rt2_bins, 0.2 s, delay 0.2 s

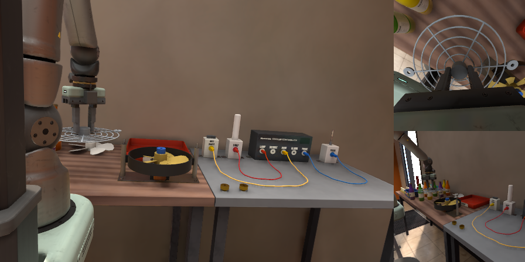R 387 -20 959, 0 0 -100, 65 -76 0, 34. Base. Camera -460 -207 1130, 97 -18 -18, -17 -98 9

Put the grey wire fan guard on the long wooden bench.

0 128 129 90 129 129 133 255 128 128 128
